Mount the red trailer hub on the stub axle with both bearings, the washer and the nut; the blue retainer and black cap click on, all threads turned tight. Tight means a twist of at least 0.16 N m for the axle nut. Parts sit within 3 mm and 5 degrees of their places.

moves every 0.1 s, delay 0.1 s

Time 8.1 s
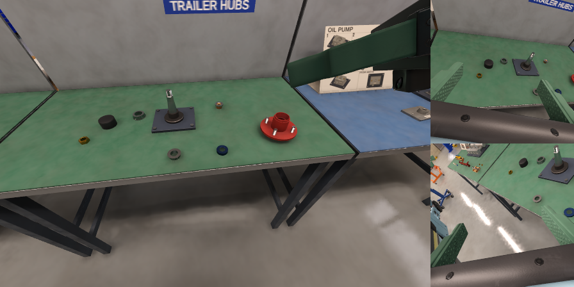C545 R523522301415546526544535583110e611561282 L391511287511538592599498489110e355558215

hold
B500501500
B501503500
B501506500
B502509500
B503512500
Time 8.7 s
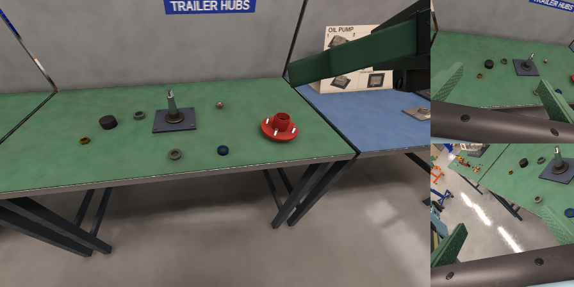C545 R523522301415546526544535583110e610561282 L391511287511538592599498489110e355558215

B503515500
B503518500
B504521500
B505524500
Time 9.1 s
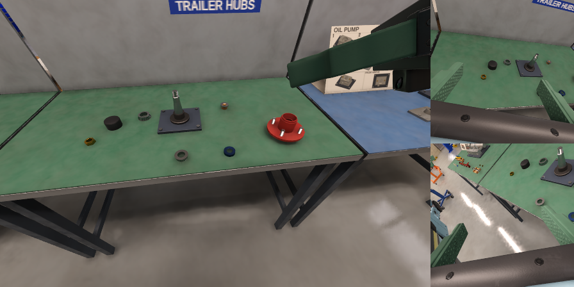C545 R523522301415546526544535583110e610561282 L391511287511539592599498489110e355558215

B506526500
B506528500
B506530500
B507532499
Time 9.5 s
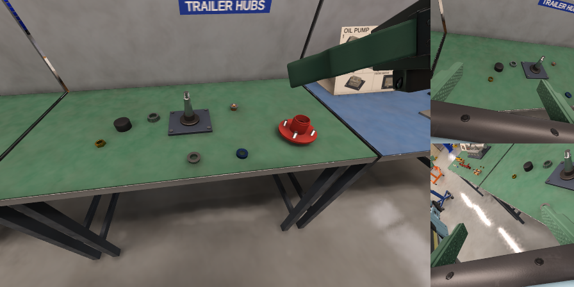C545 R523522301415546526544535583110e611561282 L391511287511539592599498489110e355558215

B507534499
B507535500
B508536500
B508538500
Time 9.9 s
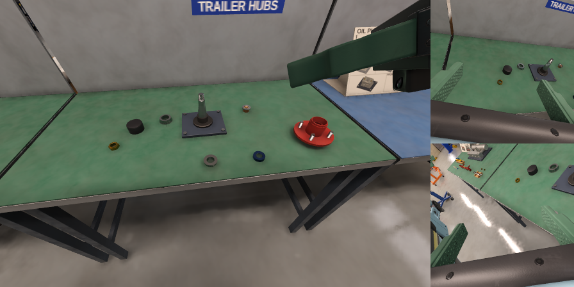C545 R523522301415546526544535583110e611561282 L391511287511539592599498489110e355558215

B508539500
B508540500
B508540500
B508540500
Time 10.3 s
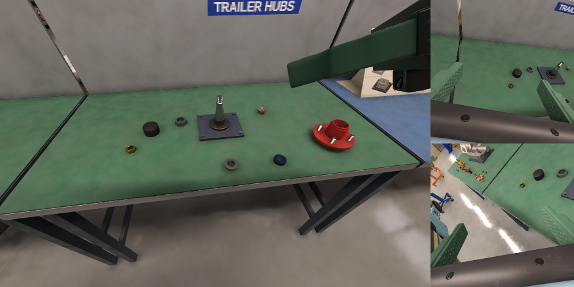C545 R523522301415546526544535583110e611561282 L391511287511539592599498489110e355558215

B508539500
B509539499
B509539499
B508539500
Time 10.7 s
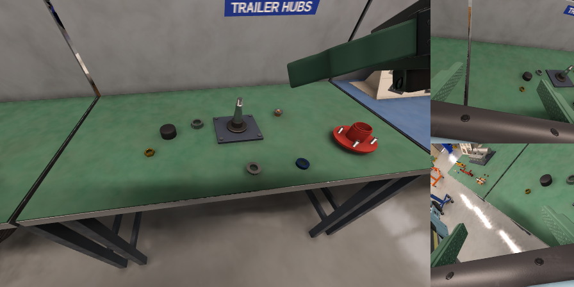C545 R523522301415546526544535583110e609561283 L391511287511539592599498489110e353558216

B507538500
B507536500
B507534500
B507533500
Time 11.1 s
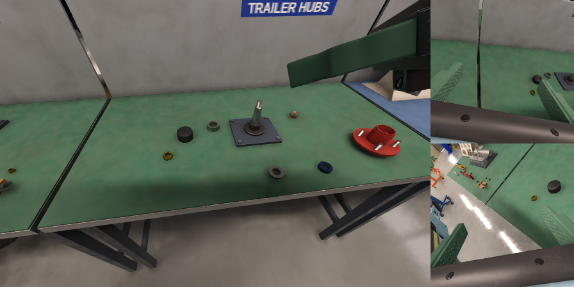C545 R523522301415546526544535583110e611561282 L391511287511538592599498489110e355558215

B507532500
B506529500
B506527500
B505525500
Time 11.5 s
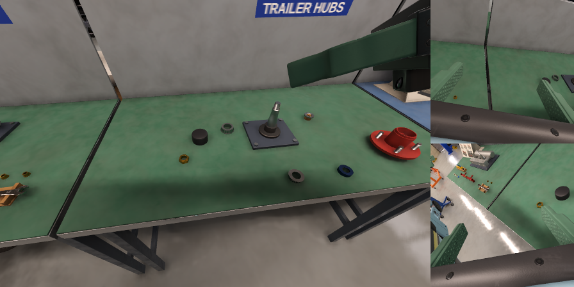C545 R523522301415546526544535583110e609561283 L391511287511539592599498489110e354558215

B505523500
B504519500
B504517500
B503514499
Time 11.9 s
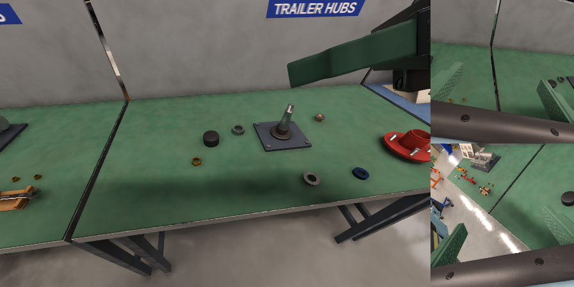C545 R523522301415546526544535583110e611561282 L391511287511539592599498489110e355558215

B502511499
B501508500
B501505501
hold
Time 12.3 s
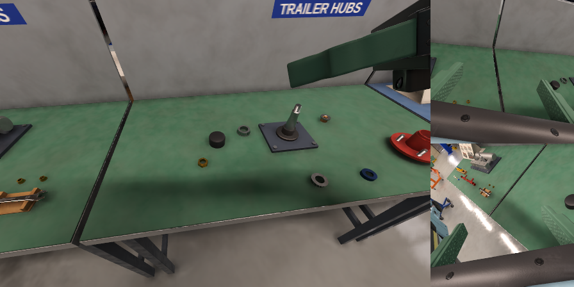C545 R523522301415546526544535583110e610561282 L391511287511539592599498489110e355558215

hold
hold
hold
hold
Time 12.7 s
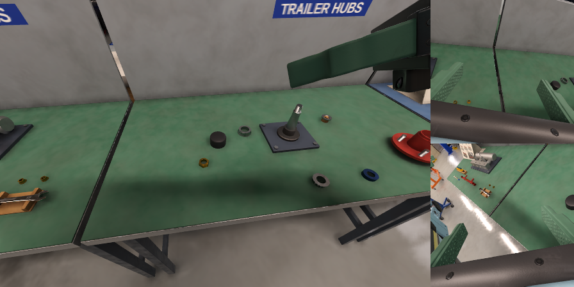C545 R523522301415546526544535583110e610561282 L391511287511538592599498489110e355558215

hold
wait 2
R499500500
R497499499500498501500
R494497497501496502500e499501501
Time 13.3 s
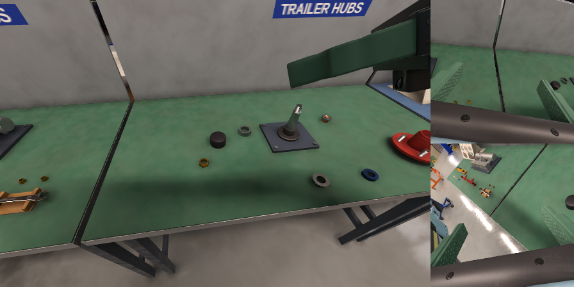C545 R523522301415546526544535583110e611561282 L391511287511538592599498489110e355558215

R492496496502494503500e500500500
R489494494502492505500e500500500
R486493493502490506500e499501501
R485491492502489508500e497502501
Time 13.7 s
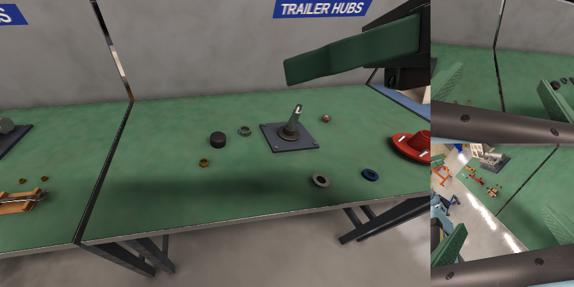C545 R519520299411541519535535587110e610561283 L391511287511538592599498489110e355558215

R483488492503488510500e497502501
R483487492503488511500e497502501
R483484492503488513500e496502502
R483481493502488515500e496503502
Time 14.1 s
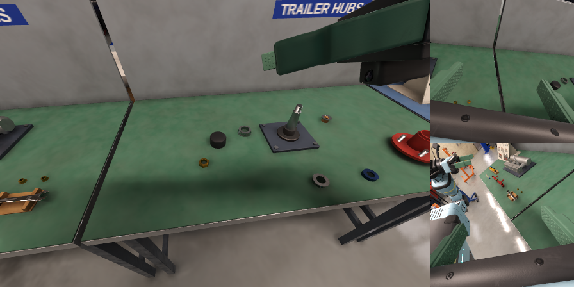C545 R512515296404528505515535593110e609562283 L391511287511538592599498489110e355558215

R484478497502489518500e496503502
R485476500502491520500e495503502
R487475505501494521500e495504502
R489474511500497522500e496503502
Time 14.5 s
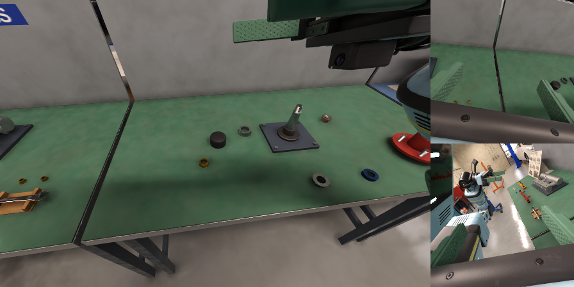C545 R505506294401503490491532594110e607563284 L391511287511539592599498489110e355558215

R491475518499500522500e496504502
R493476525498504522500e494504503
R495480533496508522500e494505502
R497485541494511520500e494505502
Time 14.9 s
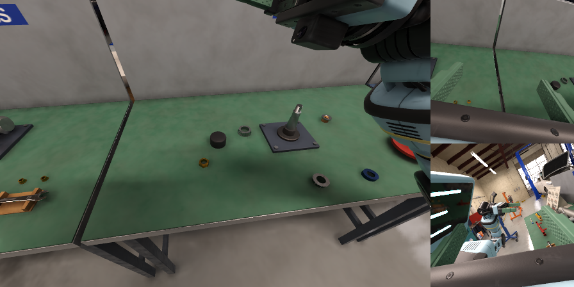C545 R501495301405472490481528594110e605564286 L391511287511538592599498489110e355558215

R499492548493515518500e494504502
R500501555491519515500e495504502
R501510560490522511500e495504502
R503519563489524507500e494503502
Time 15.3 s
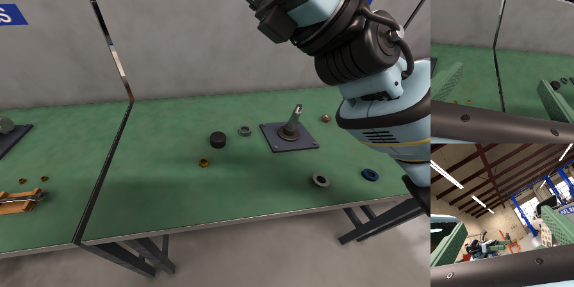C545 R500492322416448513494534594110e602566287 L391511287511539592599498489110e355558215

R504529564487526503500e495503501
R506540563485528499500e496503501
R508550560485528495500e495504502
R509558555484526490500e495504502
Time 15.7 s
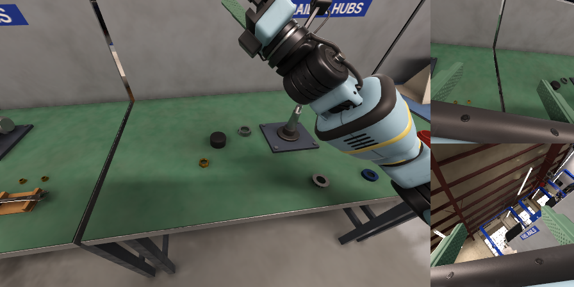C545 R502504349431450552526551582110e599567287 L391511287511538592599498489110e355558215

R511563548483525487500e494502502
R513567541483523484500e495501501
R515571533483521481500e496502501
R517572526482519480500e495502502
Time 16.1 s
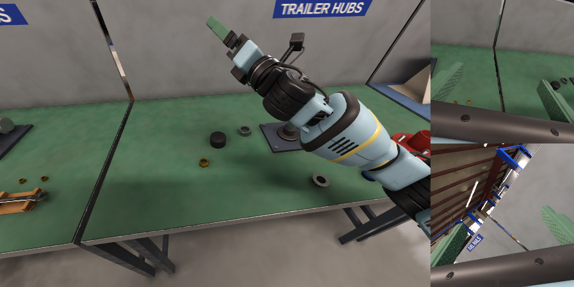C545 R506531370450477583562558553110e597569288 L391511287511538592599498489110e355558215

R518569519482517479500e495502502
R518564512483514479500e495501502
R519561505483512479500e496501501
R519556500484510480500e496501501
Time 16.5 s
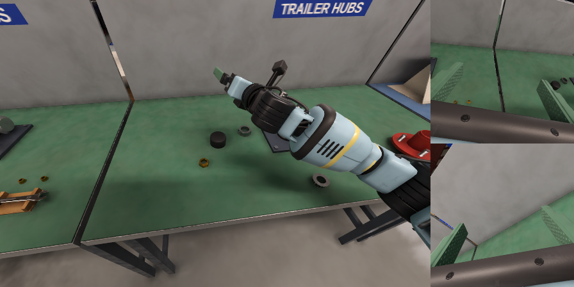C545 R514560378471513595587544521110e595570288 L391511287511538592599498489110e355558215

R518551497485508481500e496501501
R517545495486506483500e497502501
R516537494487505485500e497501501
R514531493488504487500e497501501
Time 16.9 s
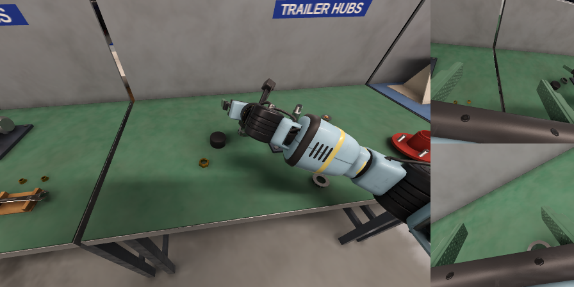C545 R522583377490539592598520502110e594571289 L391511287511539592599498489110e355558215

R511525493491503489500
R508519494493502492500
R506512496495501495500
R504506497497501497500
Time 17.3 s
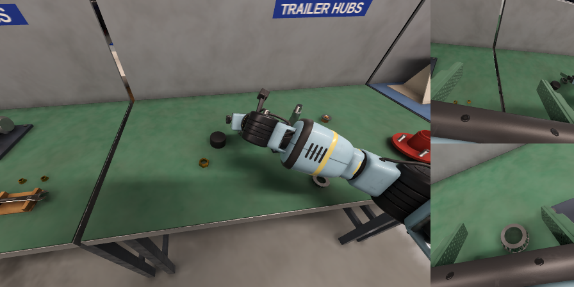C545 R527594374502552585600503496110e593571289 L391511287511538592599498489110e355558215

R502503499
hold
hold
hold
R500502500500500500493
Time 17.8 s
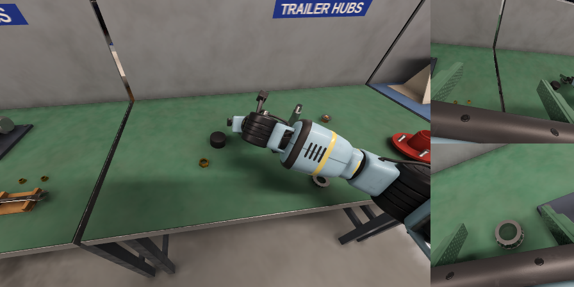C545 R528596373504554584600500495110e593571289 L391511287511538592599498489110e355558215

R500505500500500500473
R501510501
R501514502500500500482
R501515502
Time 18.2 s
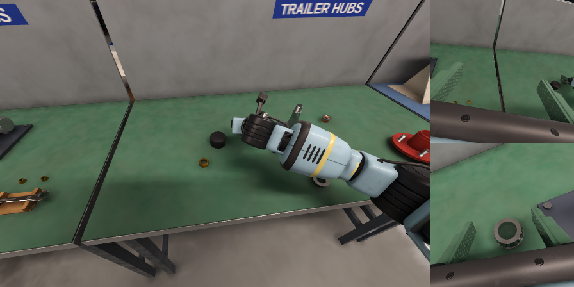C545 R528598374504554584600500495083e593572289 L391511287511538592599498489110e355558215

R501515501
R501514500
R500512500
R500509500
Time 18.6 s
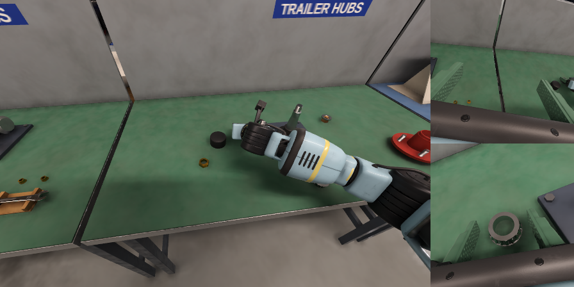C545 R529604374504554584600500495071e592575288 L391511287511538592599498489110e355558215

R500506500
hold
R500501500499500500500
hold
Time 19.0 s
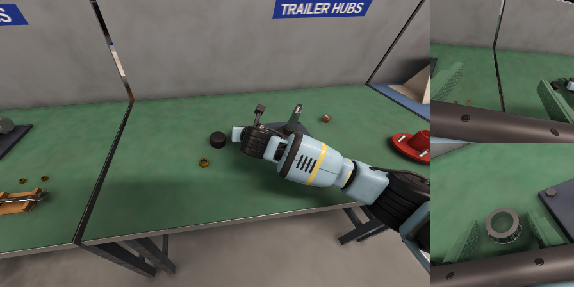C545 R529607374504554584600500495071e592576287 L391511287511538592599498489110e355558215

hold
R500501500500500500460
R500501500500500500460
R500501500500500500460
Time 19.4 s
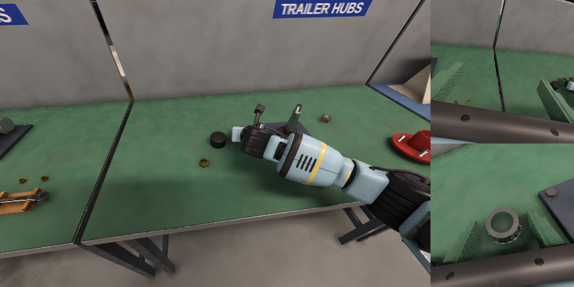C545 R529607374504555584600500495071e592576287 L391511287511538592599498489110e355558215

R498501500500499501460
R499501501500499501490
R500501500500500500490
R500501500500500500490
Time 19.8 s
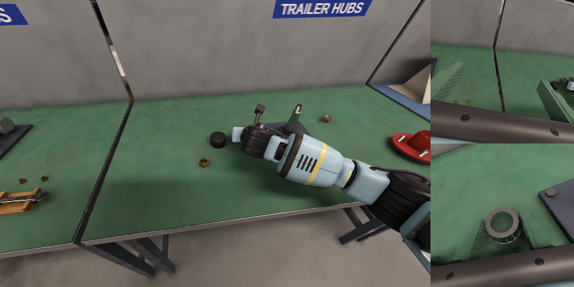C545 R529607374504554584600500496052e592576287 L391511287511538592599498489110e355558215

hold
hold
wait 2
R500495500
R501487500
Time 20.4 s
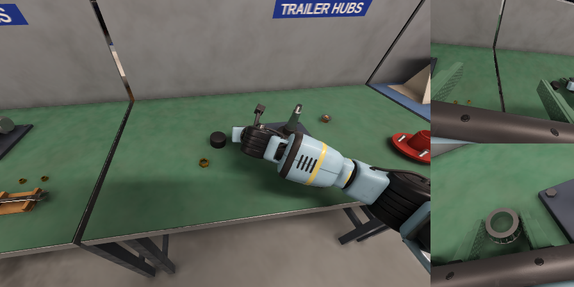C545 R529607374504554584600499496052e592576287 L391511287511538592599498489110e355558215

R507473497
R515464493
R524458489
R530457486
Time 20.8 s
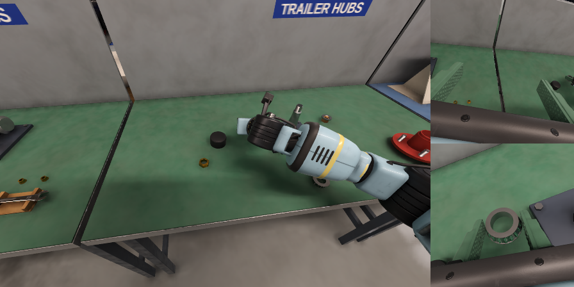C545 R532597372504554584600500496052e596572287 L391511287511538592599498489110e355558215

R533456484
R532457484
R532458485500499500500
R530463486
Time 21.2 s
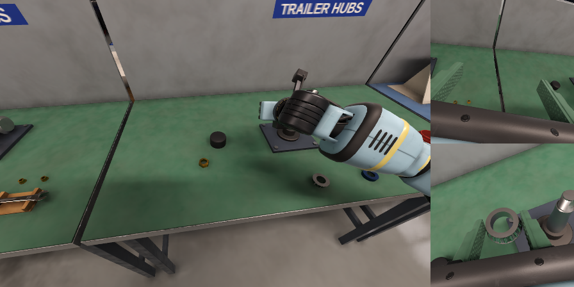C545 R547576365503554584600500496052e609563283 L391511287511538592599498489110e355558215

R519478491
R506492497
hold
hold
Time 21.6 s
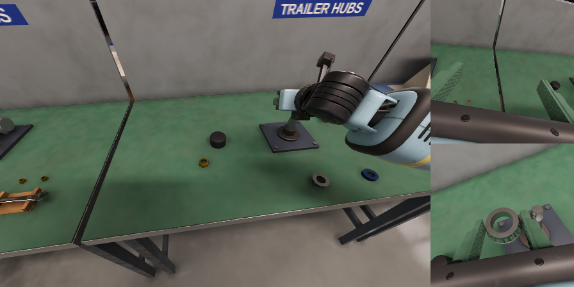C545 R553569362503555584600500497052e616558279 L391511287511538592599498489110e355558215

R505500502
R512501505
R522502509
R530502511
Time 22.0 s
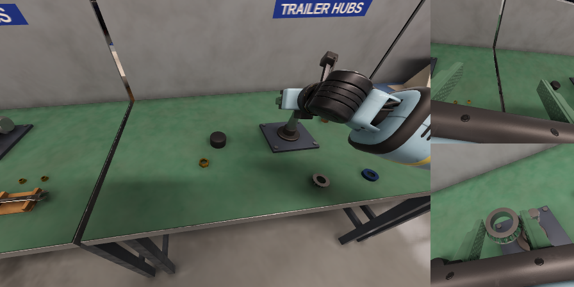C545 R557569364503555584600500497052e617558278 L391511287511538592599498489110e355558215

R530504510
R524507508
R513512505
R504518502
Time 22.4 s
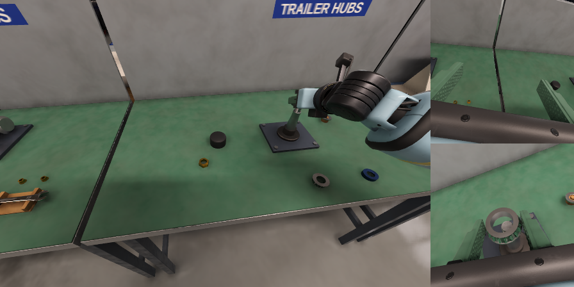C545 R568571368502555584600500497052e622558273 L391511287511538592599498489110e355558215

R500527501
R500532500
R499535500
R500533500
